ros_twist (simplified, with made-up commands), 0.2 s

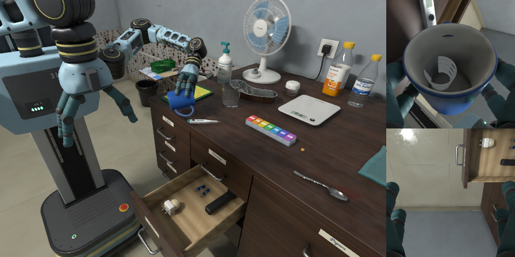R 505 36 977, 0 0 -100, 0 100 0, 112, tips 19 -66 131, 19 66 131, -19 66 131, -19 -66 131. L 297 406 844, 39 -66 -64, 45 -48 76, 69, tips 19 42 131, 19 -43 132, -19 -42 132, -19 42 132. Camera 921 -57 1222, -64 53 -56, 63 77 0

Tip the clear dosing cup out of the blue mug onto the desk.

right_twist: {linear: {x: 0.000, y: 0.000, z: 0.000}, angular: {x: 0.00, y: 0.00, z: 0.00}}
right_gripper: {position: 0.112}
right_thumb: {thumb_x: 0.000, thumb_y: 0.000, thumb_z: 0.000}
right_index: {index_x: 0.000, index_y: 0.000, index_z: 0.000}
right_middle: {middle_x: 0.000, middle_y: 0.000, middle_z: 0.000}
right_ring: {ring_x: 0.000, ring_y: 0.000, ring_z: 0.000}
left_twist: {linear: {x: -0.037, y: 0.006, z: -0.023}, angular: {x: -0.50, y: 0.45, z: 0.04}}
left_gripper: {position: 0.054}
left_thumb: {thumb_x: 0.000, thumb_y: 0.000, thumb_z: 0.000}
left_index: {index_x: 0.000, index_y: 0.000, index_z: 0.000}
left_middle: {middle_x: 0.000, middle_y: 0.000, middle_z: 0.000}
left_ring: {ring_x: 0.000, ring_y: 0.000, ring_z: 0.000}
